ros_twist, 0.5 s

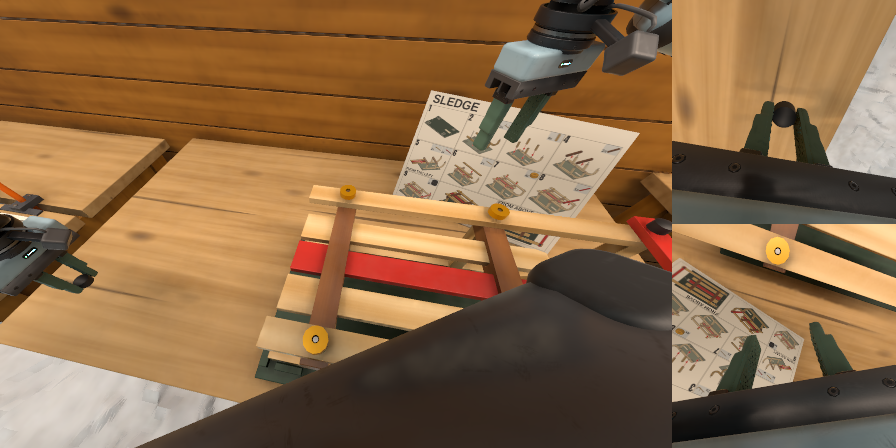R 420 -384 312, 0 0 -100, 0 100 0, 54. L 529 367 111, 1 0 -100, -86 50 -1, 23. Base. Head -20 52. Camera 196 -26 511, 58 -21 -79, -34 -94 0

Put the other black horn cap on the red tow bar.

right_twist: {linear: {x: 0.000, y: 0.000, z: 0.000}, angular: {x: 0.00, y: 0.00, z: 0.00}}
right_gripper: {position: 0.054}
left_twist: {linear: {x: -0.076, y: -0.204, z: 0.096}, angular: {x: 0.00, y: 0.00, z: 0.00}}
left_gripper: {position: 0.001}
cmd_vel: {linear: {x: 0.000, y: 0.000}, angular: {z: 0.000}}
head: {pan: 0.00, tilt: 0.00}
